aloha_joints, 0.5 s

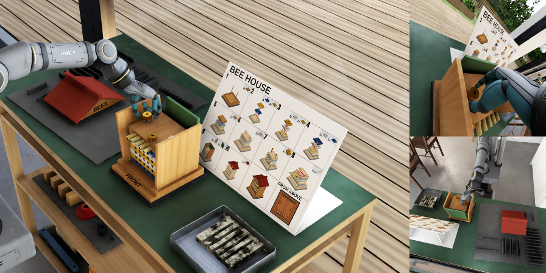R joints -16 23 -12 86 -30 52 66, 577 -19 174, 0 0 -100, 69 -72 0, 24, tips 12 14 105, 13 65 105, 6 37 59. Torso joints 497. Base. Camera -164 -1167 1131, 51 61 -60, 78 -63 1
[-0.275, 0.399, -0.214, 1.493, -0.526, 0.902, 1.159, 0.30, 0.012, 0.014, 0.105, 0.013, 0.065, 0.105, 0.006, 0.037, 0.059, 0.497, 0.000, 0.000, 0.000]

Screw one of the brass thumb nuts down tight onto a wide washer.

[0.101, 0.259, 0.052, 1.665, -0.073, 0.574, 0.104, 0.35, 0.012, 0.011, 0.105, 0.013, 0.068, 0.105, 0.006, 0.037, 0.062, 0.497, 0.000, 0.000, 0.000]
